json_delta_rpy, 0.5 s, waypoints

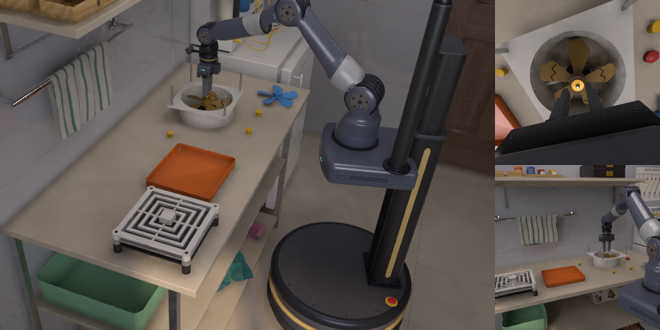R 604 -209 108, 0 1 -100, -20 -98 -1, 31. Base. Camera 402 1614 1087, 1 -81 -58, -100 -6 7

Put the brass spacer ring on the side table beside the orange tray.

{"arm": {"position": {"x": -1.0, "y": 1.8, "z": -25.4}, "rotation": {"roll": 0.0, "pitch": 0.1, "yaw": 0.0}}, "base": {"forward": 0.0, "left": 0.1, "turn_left": 0.0}}
